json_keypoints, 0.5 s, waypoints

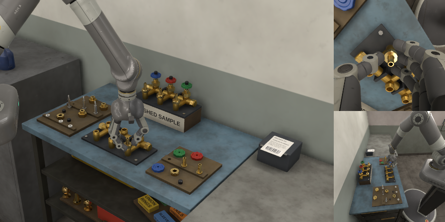R 523 40 70, 0 0 -100, -100 8 0, 25, tips 0 -22 175, 30 15 177, 0 26 179, -30 15 177. Base. Camera 324 -1283 917, 22 85 -48, 97 -24 2
{"arm": {"points": [522.8, 39.9, 190.0, 545.3, 38.3, 70.1, 500.7, 41.7, 70.0], "thumb": [0.0, -21.8, 175.0], "index": [30.3, 15.2, 176.6], "middle": [0.0, 26.2, 178.9], "ring": [-30.3, 15.1, 176.6]}, "base": [0.0, 0.0, 0.000]}

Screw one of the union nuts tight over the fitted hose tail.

{"arm": {"points": [521.6, 41.2, 192.1, 543.4, 61.2, 72.1, 500.1, 21.2, 72.1], "thumb": [0.0, -31.8, 175.1], "index": [30.3, 27.3, 177.6], "middle": [0.0, 30.4, 178.0], "ring": [-30.3, 27.3, 177.5]}}
